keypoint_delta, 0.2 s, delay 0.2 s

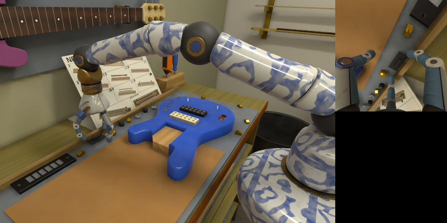R -217 409 627, 3 100 -2, -81 3 59, 80, tips 0 -48 146, 41 24 146, -42 24 146. Base. Camera 459, 1 45 89, 100 -3 0

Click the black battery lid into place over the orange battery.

R501505501504499497497500502t500500500i500500500m500500500
